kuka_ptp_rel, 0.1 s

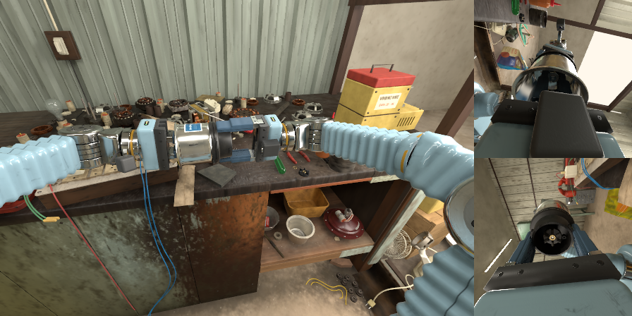R joints 6 6 9 103 71 80 157, 444 -56 190, 0 100 0, 10 0 -99, 70. L joints 10 8 26 103 67 66 -12, 444 -15 191, 1 -100 -9, 0 -9 100, 20. Torso joints 255. Camera 59 -16 416, 81 -15 -57, -18 -98 0

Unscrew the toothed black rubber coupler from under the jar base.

R: PTP_REL {A1 0.18, A2 -0.14, A3 -0.16, A4 0.09, A5 0.02, A6 0.17, A7 0.11}
R: GRIP(94.0)
L: PTP_REL {A1 0.19, A2 -0.14, A3 -0.13, A4 0.00, A5 -0.03, A6 0.35, A7 -0.01}
L: GRIP(0.3)
